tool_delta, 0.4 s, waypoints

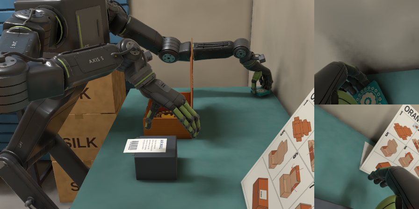R 19 374 749, 0 100 0, 95 0 -31, 96, tips 15 -17 120, 21 110 122, 4 111 123, -12 111 119, -28 109 99. L 427 491 1318, 1 100 -2, -90 0 -43, 52, tips 16 -13 124, 21 -81 125, 4 -80 125, -13 -80 121, -28 -89 109. Base. Camera 1297, -2 38 93, 100 5 0

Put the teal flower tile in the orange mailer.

R500500500500500500500t501500500i500500500m500501499l500500500 L495524427500500516485t500471494i500516497m500510498r500503500l500500500 B500500500
